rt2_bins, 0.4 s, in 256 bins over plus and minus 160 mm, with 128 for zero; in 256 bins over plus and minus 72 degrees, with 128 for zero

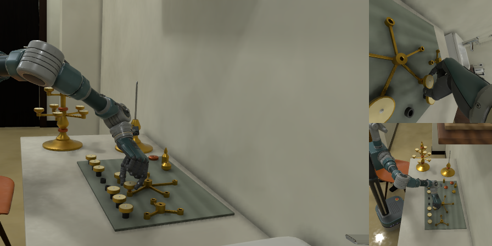R 275 -630 49, -34 -3 -94, 12 -99 -2, 22, tips 15 21 124, 16 70 125, 6 45 63, -10 43 56, -22 42 50. Base. Camera -601 -1403 495, 81 55 -20, 57 -82 7

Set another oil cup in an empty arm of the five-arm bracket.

0 128 128 119 128 128 128 237 128 128 128 128 128 128 128 128 128 128 128 128 128 128 128 128 128 128
